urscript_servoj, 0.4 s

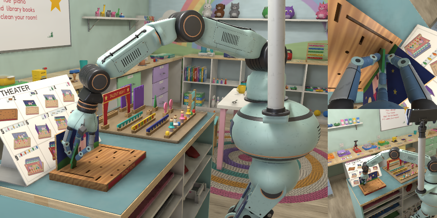R joints -49 64 54 -15 44 56, 492 535 69, 25 11 -96, 97 3 26, 3, tips 0 -13 147, 6 4 146, -7 4 146. Torso joints 309. Base. Camera -120 1361 476, 35 -90 -25, -93 -36 2
servoj([-0.8513, 1.1251, 0.9500, -0.2651, 0.7674, 0.9694])
rq_move(249)
set_thumb([0.000, -0.013, 0.147])
set_index([0.006, 0.004, 0.146])
set_middle([-0.007, 0.004, 0.146])
set_torso([0.309])
set_base([0.000, 0.000, 0.0000])

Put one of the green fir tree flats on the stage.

servoj([-0.8453, 1.1569, 0.9173, -0.2635, 0.7671, 0.9619])
rq_move(255)
set_thumb([0.000, -0.005, 0.143])
set_index([-0.001, -0.001, 0.141])
set_middle([0.001, -0.001, 0.141])
